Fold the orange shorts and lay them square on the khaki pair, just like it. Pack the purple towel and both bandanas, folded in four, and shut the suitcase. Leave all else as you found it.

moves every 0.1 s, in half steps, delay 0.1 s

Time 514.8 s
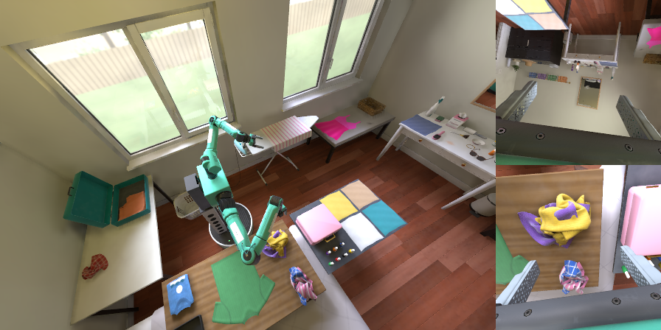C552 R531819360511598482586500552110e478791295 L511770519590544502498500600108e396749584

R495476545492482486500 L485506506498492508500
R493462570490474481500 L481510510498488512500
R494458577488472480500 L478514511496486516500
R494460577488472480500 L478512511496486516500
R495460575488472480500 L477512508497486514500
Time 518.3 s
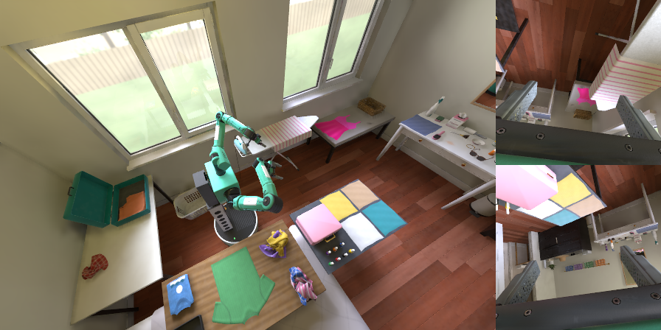C552 R546781442582557497504499600110e516735353 L511783534551582527453500588108e416738583

B545500500
B549500500
B551500500
B554500501
B556500501
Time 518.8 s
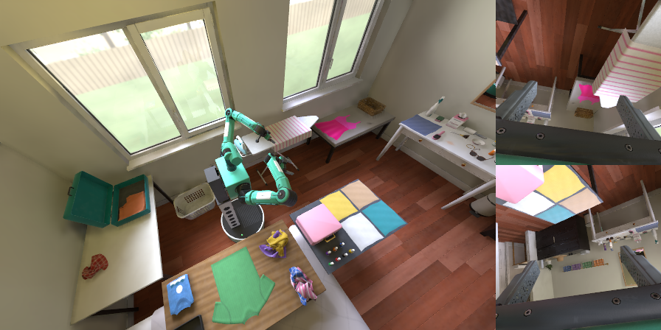C552 R569781452582557497504499600110e538735362 L535783544551582527453500588108e438738593

B559500500
B561500500
B562500500
B563500500
B566500500
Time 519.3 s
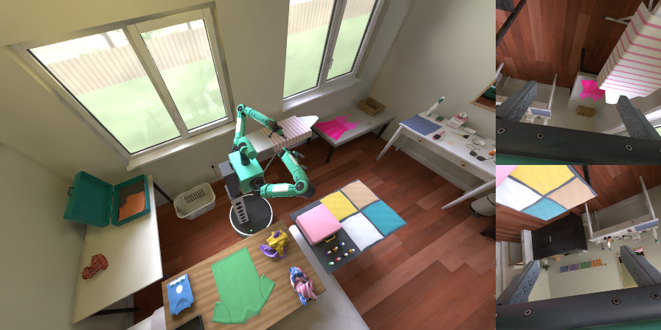C552 R598781464582557497504499600110e567735375 L564783556551582527453500588108e466738605

B567500500
B568500500
B567500500
B568500501
B568500500
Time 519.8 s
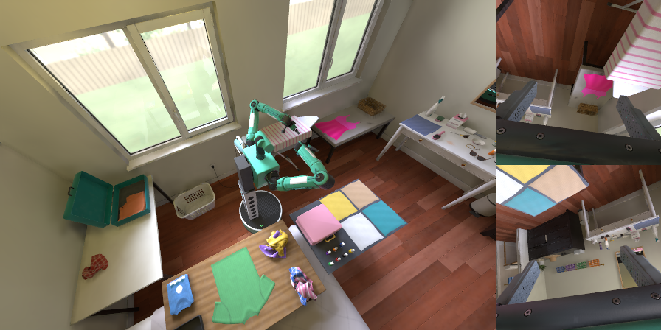C552 R628781477582557497504500600110e599735388 L593783569551582527453500588108e498738619

B568500500
B567500500
B567500501
B565500500
B563500500
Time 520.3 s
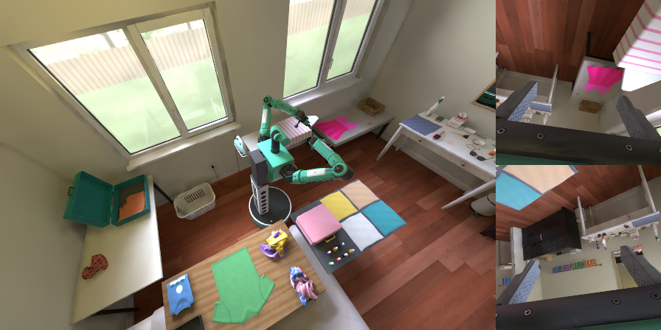C552 R660781491582557497504499600110e632735402 L625783583551582527453500588108e531738632

B562500500
B560500500
B558500500
B556500500
B554500500
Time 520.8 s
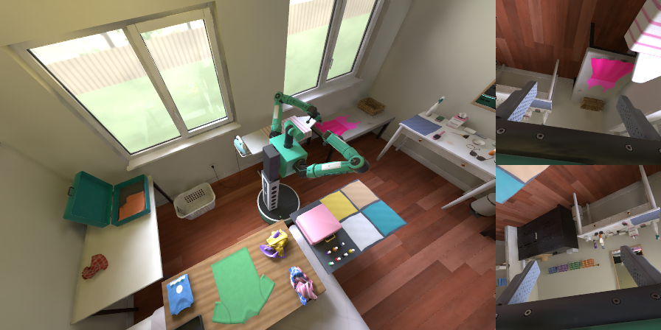C552 R692781505582557497504499600110e661734415 L658783596551582527453500588108e560738645

B550500500
B547500501
B544500501
B541500500
B537500500
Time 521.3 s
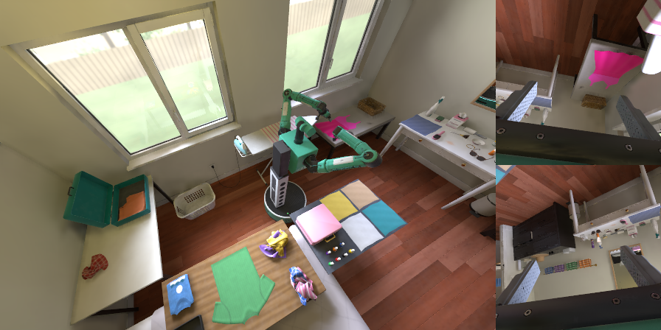C552 R716781515582557497504499600110e686734425 L681783606551582527453500588108e584738655

B533500500
B529500500
B526500500
B522500500
B518500500
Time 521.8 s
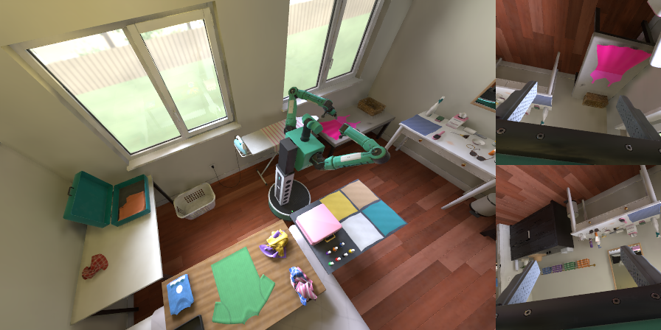C552 R731781521582557497504499600110e701734432 L695783613551582527453500588108e600738662

B514500500
B509500500
B505500500
hold
B504500500
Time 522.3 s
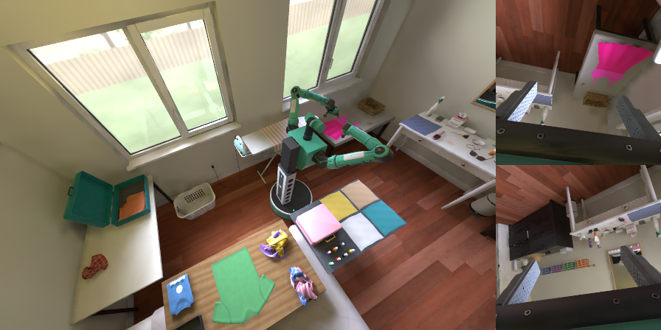C552 R736781523582557497504499600110e707734435 L701783615551582527453500588108e606738665

B508500500
B513500500
B517500499
B522500499
B526500499
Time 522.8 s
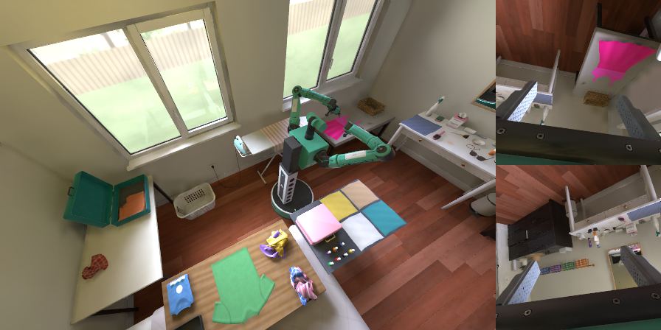C552 R741781525582557497504499600110e712735437 L706783617551582527453500588108e611738667

B530500500
B533500499
B537500499
B541500499
B545500499
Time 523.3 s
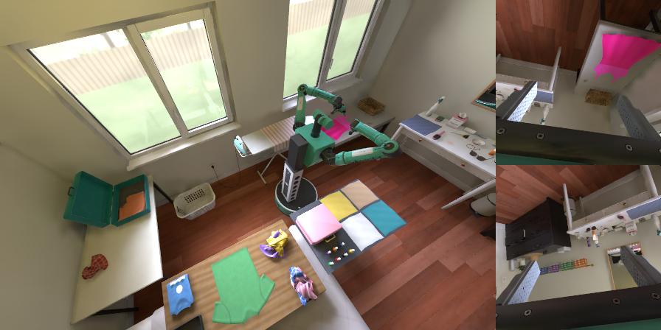C552 R755781531582557497504499600110e726735443 L720783623551582527453500588108e626738673

B548500499
B552500499
B554500499
B557500498
B559500498
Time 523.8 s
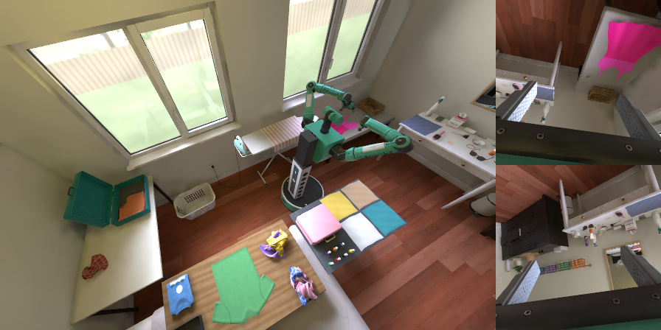C552 R781781541582557497505499600110e750735452 L747783633551582526454500589108e650738683

B561500498
B562500499
B564500499
B565500498
B567500498
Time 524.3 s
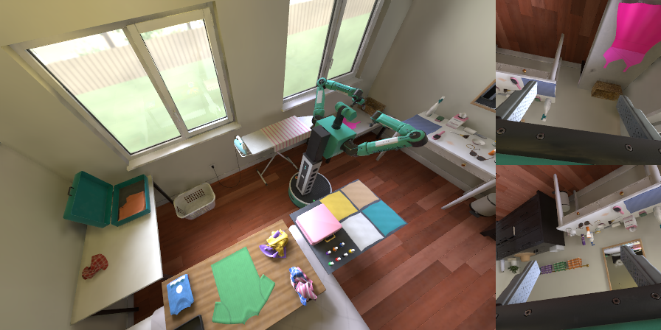C552 R811781553582557496505499600110e779735464 L778783645551582526454500589108e681738695

B567500498
B568500499
B568500498
B567500498
B567500498
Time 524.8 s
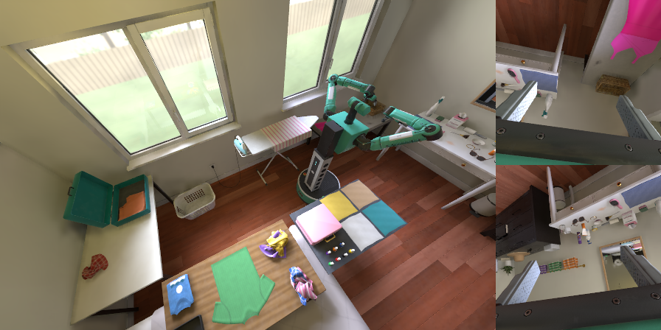C552 R844781566582557495506499600110e811735477 L811783658551582526455500589108e714738709

B566500499
B566499499
B563499498
B562500498
R497498498 B560500498
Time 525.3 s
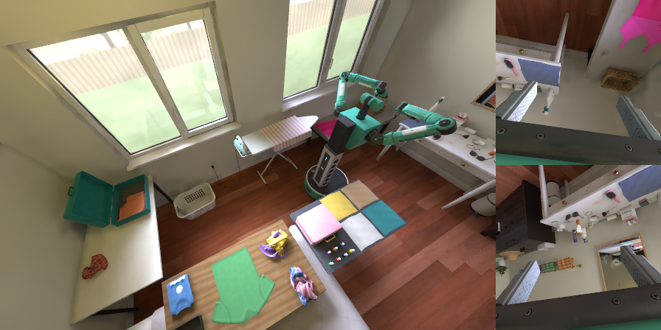C552 R876781577582557495506499600110e843735489 L844783670551582525455500589108e747738721

B558500499
B555500499
B553500499
B549500499
B547500499
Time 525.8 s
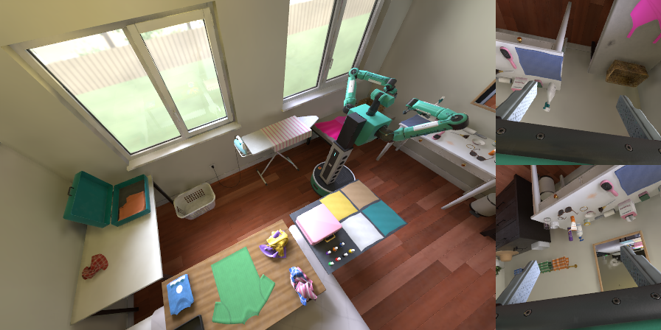C552 R903781588582557495507500600110e870734499 L871783680551582525456500590108e776738732

B543500499
B540500499
B536500499
B532500499
B527500499
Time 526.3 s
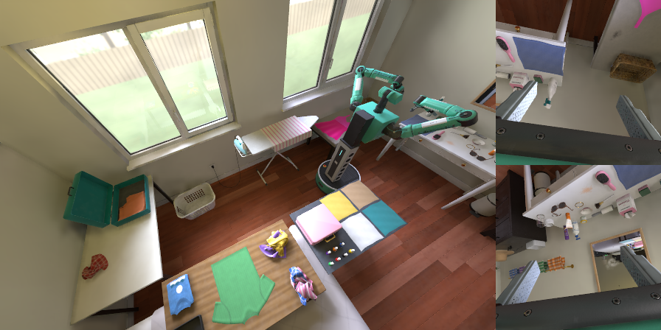C552 R922781594582557494507499600110e890734507 L890783687552582525456500590108e797738740

B523500499
B519500499
B515500500
B511500500
B506500500
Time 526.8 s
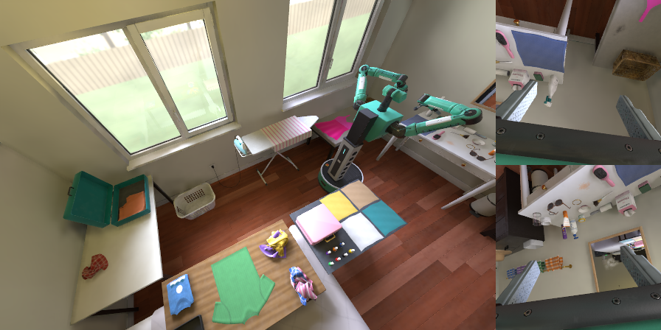C552 R933781598582557494507499600110e901734511 L901783691552582525456500590108e808738744

hold
hold
hold
B500500497
B500500492
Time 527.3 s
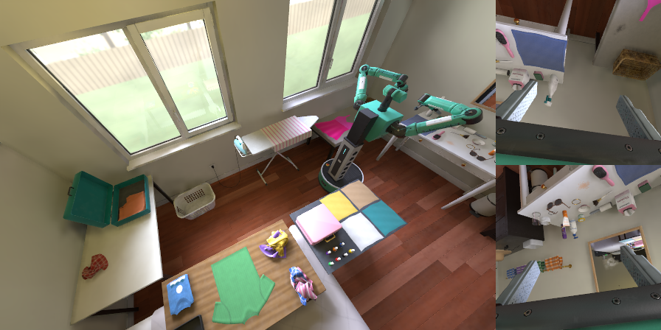C552 R933781599582557494508499600110e902734511 L902783691552582525456500590108e809738745

B500500484
B500500477
B500500469
B500500463
B500500456
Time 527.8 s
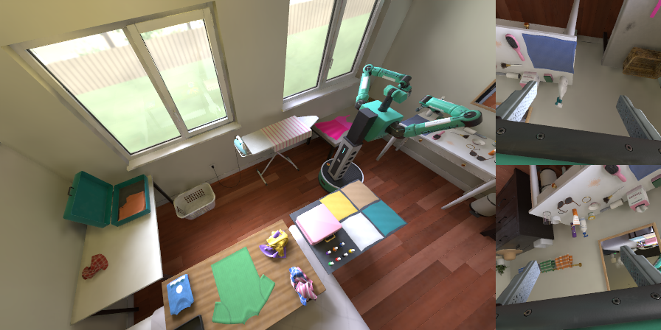C552 R933781588581557488515500599110e896734505 L909783683553582521464500593108e819738744

B500500450
B500500444
B500500438
B500500432
B500500429
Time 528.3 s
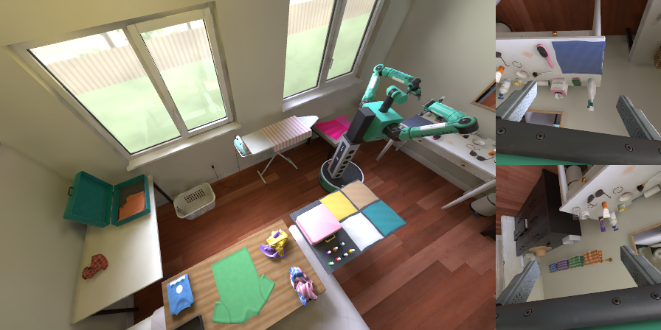C552 R927781561577557472535500594110e876734488 L923783659556582510483500599108e845738737

B500500425
B500500421
B500500418
B500500416
B500500414
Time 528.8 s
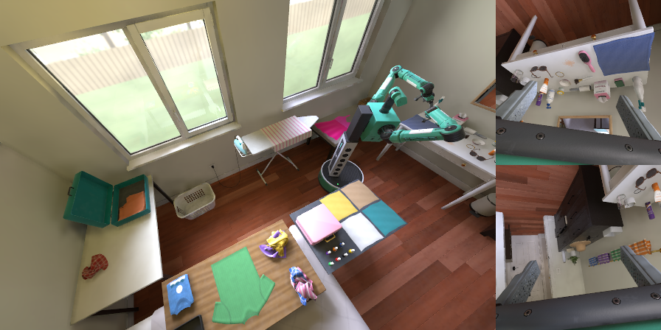C552 R910781526566557451560499580110e841734471 L933783622557582493511500599108e880738719

B500500413
B500500411
B500500412
B500500414
B500500415
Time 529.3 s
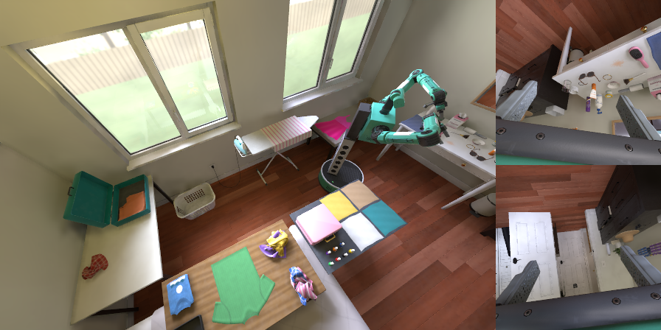C552 R881781495547557433582499557110e798734464 L932783578552582476542500591108e912738687

B500500418
B500500420
B500500424
B500500428
B500500432
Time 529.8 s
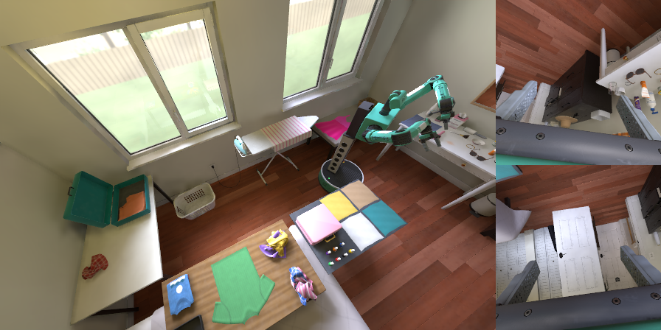C552 R846781475526557422595499531110e757734470 L920783540543582462566500575108e932738649

B500500436
B500500442
B500500448
B500500455
B500500460
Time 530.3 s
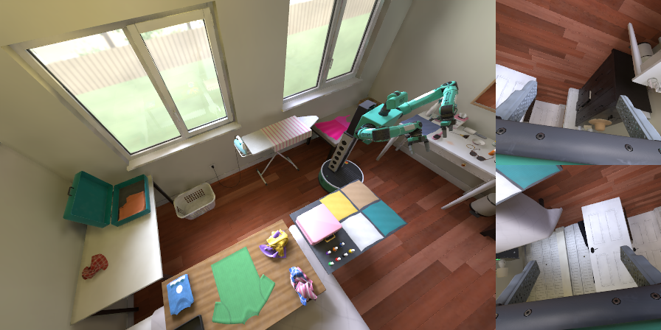C552 R817781468509557418599499510110e728735482 L903783515534582454581500559108e939738618

B500500467
B500500474
B500500482
B500500490
hold
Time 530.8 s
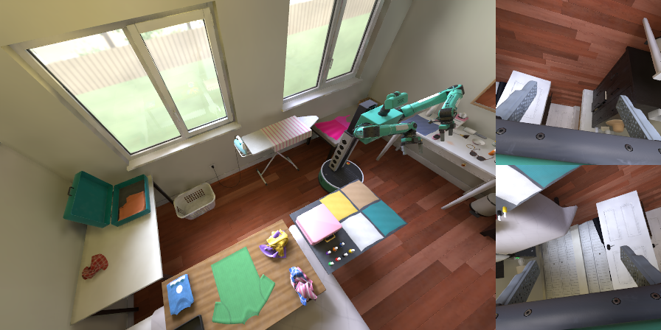C552 R804781467501557418600499501110e715735491 L894783506529582451586500551108e940738602

hold
hold
B500499500
B500496500
B500493500
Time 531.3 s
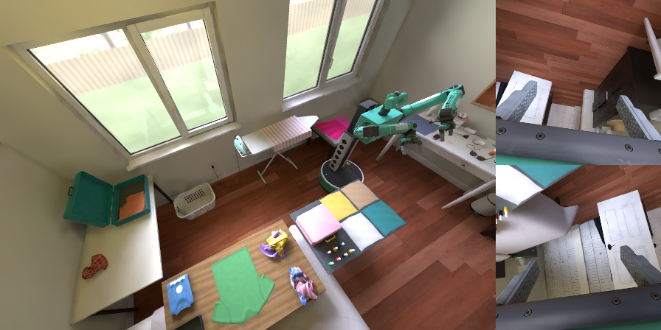C552 R803781467500557418600500500110e714734491 L894783505529582450586500550108e940738601

B499489500
B499485500
B499482501
B499478501
B499475500
